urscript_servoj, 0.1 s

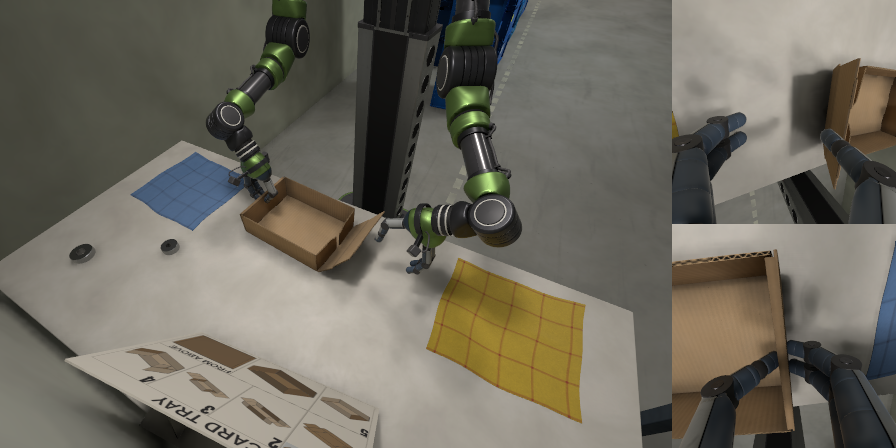R joints -10 13 69 40 -78 92, 530 -74 67, 0 -1 -100, 1 -100 1, 4, tips 0 -11 143, 12 10 145, -12 10 145. L joints 33 23 55 55 -109 57, 528 346 114, 10 -38 -92, -4 -92 38, 81, tips 0 49 145, 12 -49 146, -12 -49 147. Torso joints 792. Base. Camera 947 469 693, -54 -37 -76, -55 83 -2
servoj([-0.1686, 0.2269, 1.2045, 0.7001, -1.3613, 1.6064]) # right
rq_move(247) # right
set_thumb([0.000, -0.011, 0.143]) # right
set_index([0.012, 0.010, 0.145]) # right
set_middle([-0.012, 0.010, 0.145]) # right
servoj([0.5737, 0.3986, 0.9593, 0.9577, -1.9068, 0.9969]) # left
rq_move(91) # left
set_thumb([0.000, 0.049, 0.145]) # left
set_index([0.012, -0.049, 0.146]) # left
set_middle([-0.012, -0.049, 0.147]) # left
set_torso([0.792])
set_base([0.000, 0.000, 0.0000])

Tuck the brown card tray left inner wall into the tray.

servoj([-0.1691, 0.2277, 1.2008, 0.7021, -1.3585, 1.6047]) # right
rq_move(255) # right
set_thumb([0.000, 0.008, 0.133]) # right
set_index([0.012, -0.006, 0.138]) # right
set_middle([-0.012, -0.006, 0.138]) # right
servoj([0.5540, 0.4040, 0.9100, 0.9715, -1.8814, 0.9885]) # left
rq_move(113) # left
set_thumb([0.000, 0.041, 0.145]) # left
set_index([0.012, -0.043, 0.146]) # left
set_middle([-0.012, -0.043, 0.147]) # left
set_base([0.000, 0.000, -0.0001])
